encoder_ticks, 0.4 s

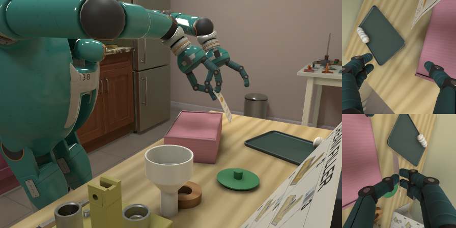R joints 95 39 -77 103 48 -83 88, 567 -25 199, 65 -2 -76, 76 0 65, 0, tips 0 -7 145, 12 7 146, -12 7 146. L joints 86 54 -71 94 -108 58 -111, 607 102 173, 45 -29 -84, -89 -19 -42, 100, tips 0 59 145, 12 -58 147, -12 -58 147. Torso joints 472. Base. Camera 651 -939 403, -22 93 -30, 97 23 0
3127,2486,1174,3216,2597,1100,3052,0,0,-7,145,12,7,146,-12,7,146,3023,2664,1245,3114,821,2703,791,100,0,59,145,12,-58,147,-12,-58,147,472,0,0,2048

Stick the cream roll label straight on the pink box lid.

3143,2434,1186,3206,2630,1063,3069,0,0,-3,143,12,4,145,-12,3,145,3024,2664,1245,3114,820,2703,791,100,0,59,145,12,-58,146,-12,-58,147,472,0,0,2048
